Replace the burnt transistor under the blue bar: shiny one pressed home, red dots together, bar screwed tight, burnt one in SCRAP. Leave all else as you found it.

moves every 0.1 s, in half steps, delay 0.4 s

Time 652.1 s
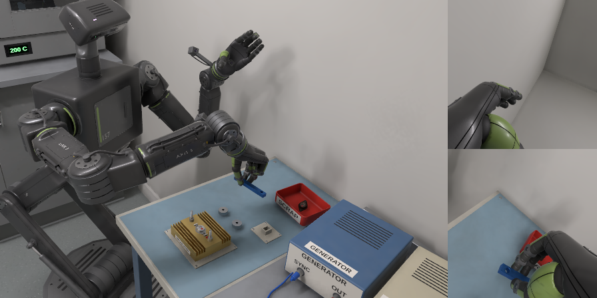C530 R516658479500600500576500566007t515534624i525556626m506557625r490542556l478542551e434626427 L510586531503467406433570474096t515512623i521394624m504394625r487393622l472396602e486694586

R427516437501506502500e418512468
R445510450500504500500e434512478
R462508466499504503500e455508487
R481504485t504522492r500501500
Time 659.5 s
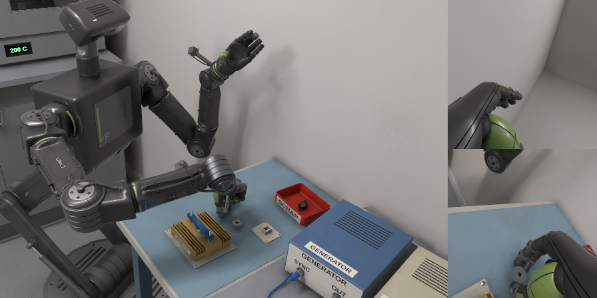C530 R507680478500600501533499594021t515529625i524565626m507564626r490540566l479539560e433640426 L510586531503467406433570474096t515512623i521394624m504394625r487393622l472396602e486694586

Ri499490497r500500497l501500498
Rl500500498
Rr500500497l500500498
hold
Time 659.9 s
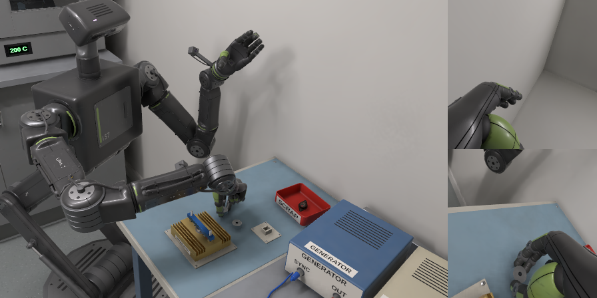C530 R507680478500600501533499594017t516531624i524564625m506563625r490540563l479539557e433640426 L510586531503467406433570474096t515512623i521394624m504394625r487393622l472396602e486694586

R498494501r499500497l500501498
R498478501e503484501
R497456499e499472498
R488430490499490498500i498491498r500501499l500501498
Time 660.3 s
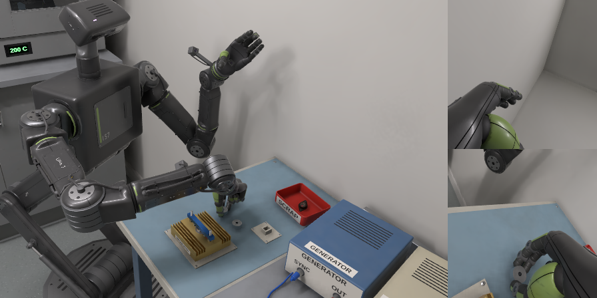C530 R507680478500600501533499594017t515531624i524563625m506563625r491540560l479540554e433640426 L510586531503467406433570474096t515512623i521394624m504394625r487393622l472396602e486694586

R473416478500478500500
R456416462500464500500
R442436449498450501500t501519494i498490497m499489496r500501499
R433468440500442500500t501522492i498489496m499488495
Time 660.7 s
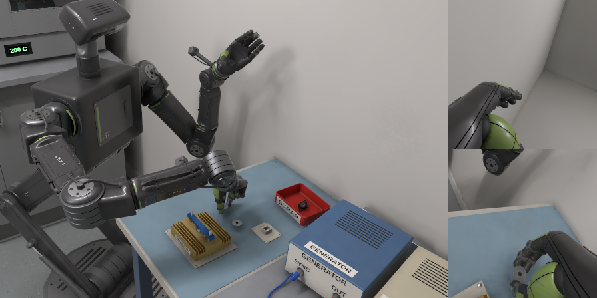C530 R507676478500600501533499594017t515531624i524563625m506563625r490540558l479540552e433637426 L510586531503467406433570473096t515512623i521394624m504394625r487393622l472396602e486694586

R433498440501440502500t502524491i498487496m499487494r500501499e483500489
R446516452499452503500t502525490m500486493r500502499
R463516467498466501500m500486494
R478512484
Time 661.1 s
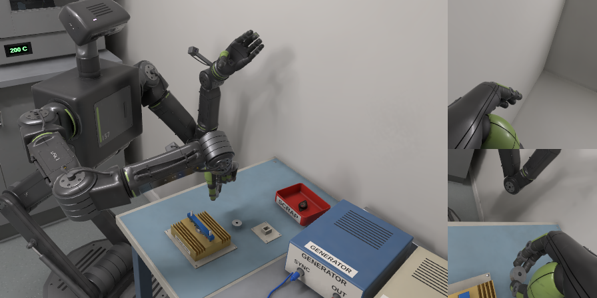C530 R497659468501600500503500600017t515531624i524564625m506563625r490541557l478541551e430631424 L510586531503467406433570473096t515512623i521394624m504394625r487393622l472396602e486694586

R492504497500494500500t502522492i498489496m499488495l500501500
Rt501517495i498492497m499490496
Rt501516495m499491496
Rt501515496i498493498
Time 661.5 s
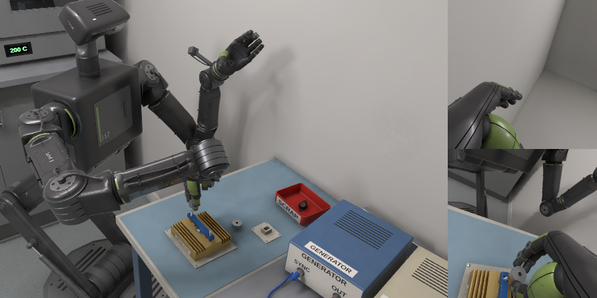C530 R488661459500600500473500596017t515531624i524563625m507563625r490543556l478541551e428632422 L510586530503467406433570474096t515512623i521394624m504394625r487393622l472396602e486694586

R500502500t501516495
R500504500501500502500t501517495i499492498
R501508502t501518494
R501508502
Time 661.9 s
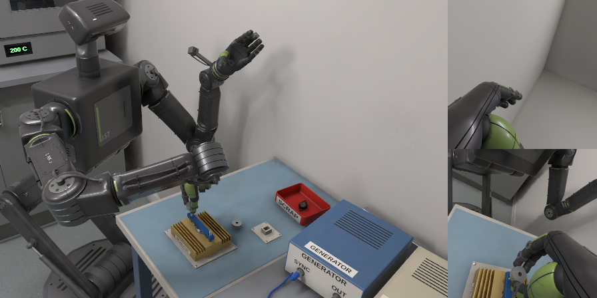C530 R487662459500600500471500596017t515531624i524563625m506563625r490543556l478542551e427633422 L510586530503467406433570474096t515512623i521394624m504394625r487393622l472396602e486694586

R498508501i498492497m500491496
R498508501
R498510501
R498508501
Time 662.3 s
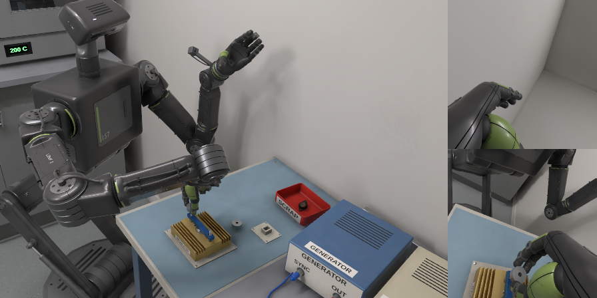C530 R487663459500600501471499596017t515530624i524563625m506563625r490543556l478542551e428633422 L510586530503467406433570474096t515512623i521394624m504394625r487393622l472396602e486694586

R498504501
Rm500490496
hold
hold
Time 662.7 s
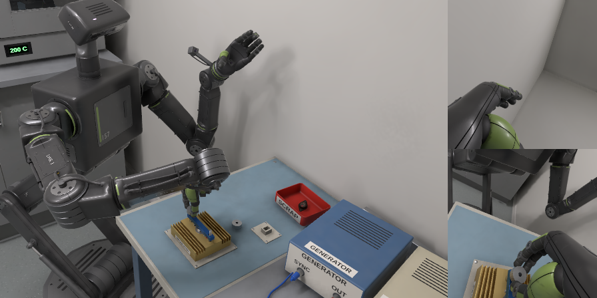C530 R487666459500600501471499596017t515531624i524563625m506563625r490543556l478542551e428634422 L510586530503467406433570474096t515512623i521394624m504394625r487393622l472396602e486694586

R498500501499512498500
R498500501499528498500
R497500499500554500500t501519493i499491497
R497500499500580500500t502522492i498489497m500488495e428502465
R497500499500600500500t503525491i498488497m500487495
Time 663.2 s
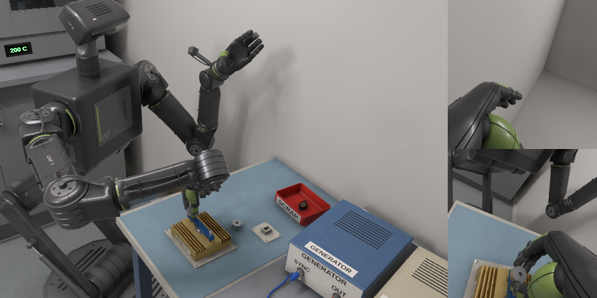C530 R487666459500600501472499596017t515531624i524563625m506563625r490543556l478542551e427635422 L510586531503467406433570473096t515512623i521394624m504394625r487393622l472396602e486694586

R497500499500610500500t503526490i498487496m499486494e408490467
R498500501501606497500
R498500501501598497500t503525490
R498500501500594500500
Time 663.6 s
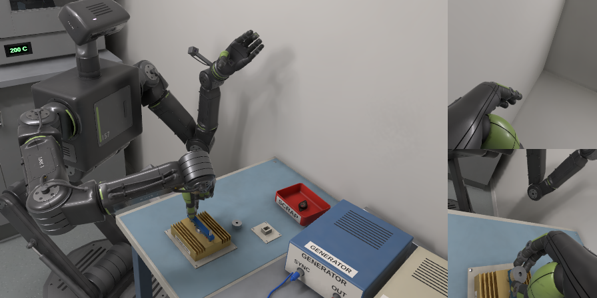C530 R487666459500600500518500598017t514531624i524563625m507563625r490543556l478542551e413635415 L510586531503467406433570474096t515512623i521394624m504394625r487393622l472396602e486694586

R498500501500594500500
R499500503500592500500t503524491i497488496m500487494e496474500
R499500503500592500500e521482505
R499500503500594500500t503523492i498489496m500487495
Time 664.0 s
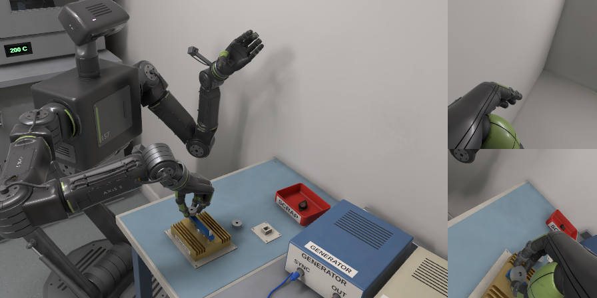C530 R487666459501600500580499560016t514532624i524563625m506563625r490543556l478542551e400632412 L510586530503467406433570474096t515512623i521394624m504394625r487393622l472396602e486694586

R501500502500602500500
R501500502500610500500t502522492m500488495
R501500502500612500500i498490497e601474542
R499500503499614503500t503522492m499489495e597442553
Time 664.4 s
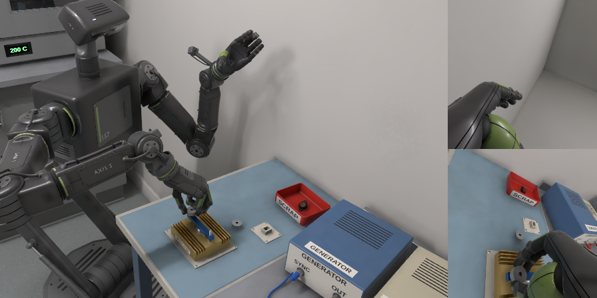C530 R487667459500600500600500505017t514531624i524563625m506563625r490543556l478542551e401629412 L510586530503467406433570474096t515512623i521394624m504394625r487393622l472396602e486694586

R499500503499614503500i498491497e589414567
R501500502499614503500e575404576
R501500502498610501500e561412579
R498500501498602501500e549426576
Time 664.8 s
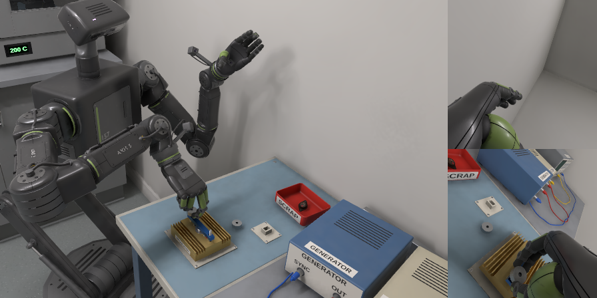C530 R487667459501600500574499433017t514531624i524562625m507563625r490543556l478542551e417625418 L510586530503467406433570473096t515512623i521394624m504394625r487393622l472396602e486694586

R498498501500578500500t502510497i499496499m500495498e530446559
R498498501503550501500t500499500i500501500m500501500e518464540
R498498501502516499500t500497500i500502500m500502500e503472523
R498496501502488499500t500495500i500504500m500504500e490470512
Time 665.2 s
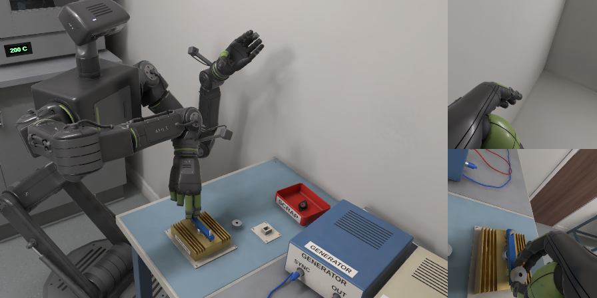C530 R487667459500600499492499400017t514531624i524563625m506563625r490543556l478542551e435603436 L510586531503467406433570473096t515512623i521394624m504394625r487393622l472396602e486694586

R497496499502456499500t501493500i500507500m500506500r500499502l500499501
R497496499502426499500i500507500m500506500r500498506l501497503e459482474
R496498500500404500500t501497500i500504500m500503500r500498504l500498504
R497496499500392500500r500498507l501498506
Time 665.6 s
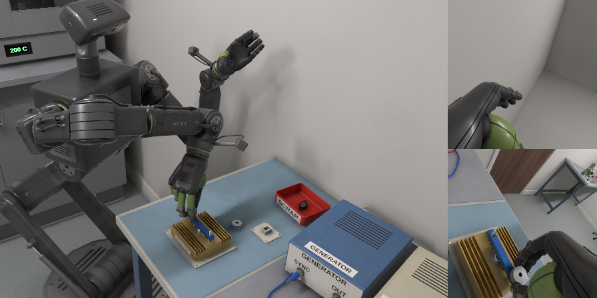C530 R487667459499600499463499407021t513529624i524564625m506565625r490543556l478542551e437597441 L510586531503467406433570473096t515512623i521394624m504394625r487393622l472396602e486694586

R497498499502388499500
R497498499501388497500r500499505l501500504
R498498501499390498500l500500502
R498498501499390498500l500500502
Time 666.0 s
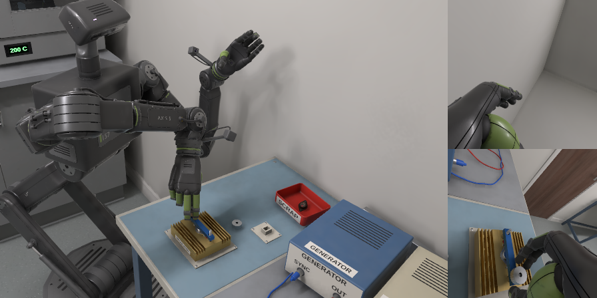C530 R487667459499600500511500401033t514523624i524571625m506571625r490542560l478540553e429594437 L510586531503467406433570473096t515512623i521394624m504394625r487393622l472396602e486694586

R500498500500398500500e424544458
R499498498502412499500
R500496500502418499500
R500496500500420500500
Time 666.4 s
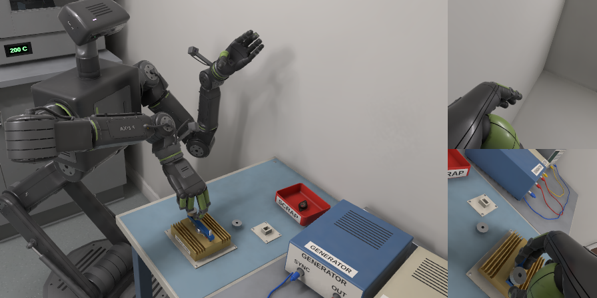C530 R487666459499600500587500450033t514523624i524571625m506571625r490540566l479539559e407603420 L510586530503467406433570474096t515512623i521394624m504394625r487393622l472396602e486694586

R500498500499422498500
R500498500499422498500e507552487
R498498501500416500500e526570489
R497500499500408500500e543570496
